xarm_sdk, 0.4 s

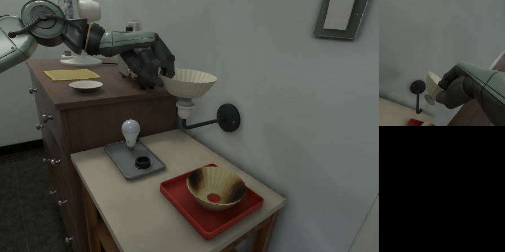R 684 67 288, 60 -10 -79, 79 -5 61, 0, tips 20 47 148, 31 66 150, 7 63 149, -13 52 68. Camera 474 -481 421, 44 80 -40, 89 -44 9
arm.set_servo_cartesian([683.6, 67.1, 288.1, 142.4, 2.8, 84.4])
arm.set_gripper_position(0)
arm.move_thumb(19.5, 47.0, 148.5)
arm.move_index(30.6, 66.1, 149.6)
arm.move_middle(7.1, 63.1, 149.3)
arm.move_ring(-13.3, 51.8, 67.5)

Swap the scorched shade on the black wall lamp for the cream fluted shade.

arm.set_servo_cartesian([684.1, 66.7, 278.5, 140.8, 2.9, 84.2])
arm.move_thumb(19.5, 64.0, 142.5)
arm.move_index(29.0, 57.7, 146.2)
arm.move_middle(7.1, 51.5, 142.9)
arm.move_ring(-13.3, 51.9, 67.5)
